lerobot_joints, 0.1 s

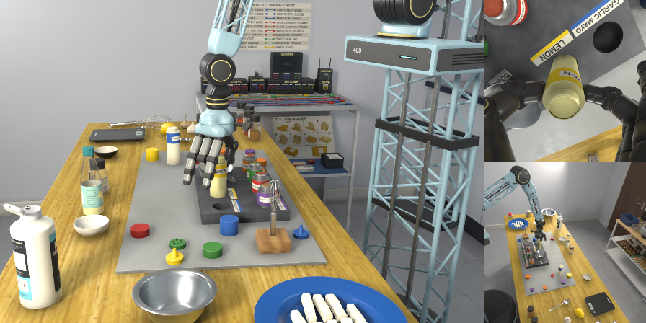R joints 1 54 -3 110 10 17 -43, 657 -35 1009, -1 0 -100, 86 51 0, 39, tips 0 -34 158, 30 99 175, 0 28 160, -30 99 175. Torso joints 822. Base. Camera 1219 1116 1455, -46 -83 -31, -88 48 2
{"j1.pos": 1.0, "j2.pos": 54.4, "j3.pos": -3.1, "j4.pos": 109.6, "j5.pos": 9.7, "j6.pos": 16.7, "j7.pos": -42.8, "grip.pos": 26, "thumb_x.pos": 0.0, "thumb_y.pos": -33.9, "thumb_z.pos": 157.8, "index_x.pos": 30.3, "index_y.pos": 99.1, "index_z.pos": 175.1, "middle_x.pos": 0.0, "middle_y.pos": 28.3, "middle_z.pos": 159.6, "ring_x.pos": -30.3, "ring_y.pos": 99.0, "ring_z.pos": 175.0, "t1.pos": 821.6, "forward.pos": 0.0, "left.pos": 0.0, "turn_left.pos": 0.0}

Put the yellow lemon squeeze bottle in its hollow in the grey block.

{"j1.pos": 1.0, "j2.pos": 54.5, "j3.pos": -3.0, "j4.pos": 109.6, "j5.pos": 9.7, "j6.pos": 16.5, "j7.pos": -42.8, "grip.pos": 25, "thumb_x.pos": 0.0, "thumb_y.pos": -34.9, "thumb_z.pos": 157.8, "index_x.pos": 30.3, "index_y.pos": 98.9, "index_z.pos": 175.2, "middle_x.pos": 0.0, "middle_y.pos": 28.4, "middle_z.pos": 160.7, "ring_x.pos": -30.3, "ring_y.pos": 98.9, "ring_z.pos": 175.1, "t1.pos": 821.7, "forward.pos": 0.1, "left.pos": 0.0, "turn_left.pos": 0.0}
